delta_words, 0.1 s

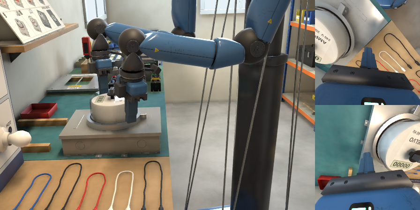R -202 340 1058, 3 99 -13, 44 -13 -89, 0. L -89 346 835, -9 99 10, 52 14 -84, 0. Base. Camera 475, -1 35 94, 100 3 0

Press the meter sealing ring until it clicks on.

R left 2 down 11 near 18 tipnear 1 ccw 3 tipright 2 L left 16 down 10 away 30 tipaway 2 cw 1 open 1 B500500500
